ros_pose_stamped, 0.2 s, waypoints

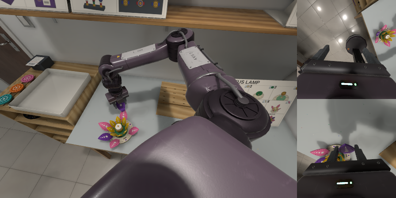R 500 -206 130, 6 -1 -100, -23 -97 0, 50. L 428 279 422, 0 0 -100, 0 -100 0, 110. Base. Head -45 54. Camera 108 -52 711, 42 -42 -81, -71 -71 0
right_pose: {position: {x: 0.5004, y: -0.2062, z: 0.1298}, orientation: {x: 0.993, y: -0.118, z: 0.028, w: 0.001}}
right_gripper: {position: 0.0505}
left_pose: {position: {x: 0.4282, y: 0.2790, z: 0.4219}, orientation: {x: -1.000, y: 0.000, z: 0.001, w: 0.000}}
left_gripper: {position: 0.1100}
base: {forward: 0.0000, left: 0.0000, turn_left: 0.000}
head: {pan: -0.786, tilt: 0.934}

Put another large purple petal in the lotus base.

right_pose: {position: {x: 0.5121, y: -0.1583, z: 0.1149}, orientation: {x: 0.996, y: -0.089, z: 0.030, w: 0.003}}
right_gripper: {position: 0.0406}
left_pose: {position: {x: 0.4279, y: 0.2791, z: 0.4217}, orientation: {x: -1.000, y: 0.000, z: 0.001, w: 0.000}}
base: {forward: -0.0001, left: -0.0002, turn_left: 0.000}
head: {pan: -0.785, tilt: 0.934}
